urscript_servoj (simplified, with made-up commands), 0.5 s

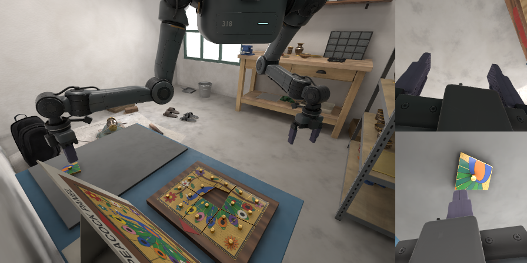R joints 6 11 64 85 -6 -97 -13, 250 -660 74, 0 0 -100, -71 -70 0, 0. L joints -40 -4 3 127 15 -87 -20, 200 275 52, 0 0 -100, 0 -100 0, 94. Torso joints 489. Base. Camera 845 -269 496, -86 10 -49, 12 99 0
right: servoj([0.1045, 0.1842, 1.1223, 1.4879, -0.1064, -1.6989, -0.2346])
right: rq_move(255)
left: servoj([-0.6978, -0.0692, 0.0579, 2.2155, 0.2640, -1.5128, -0.3523])
left: rq_move(0)
set_torso([0.489])
set_base([0.000, 0.000, 0.0000])

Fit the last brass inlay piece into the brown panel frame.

right: servoj([0.1259, 0.2535, 1.1593, 1.3832, -0.1452, -1.6666, -0.3054])
right: rq_move(176)
left: servoj([-0.6976, -0.0679, 0.0575, 2.2154, 0.2643, -1.5131, -0.3515])
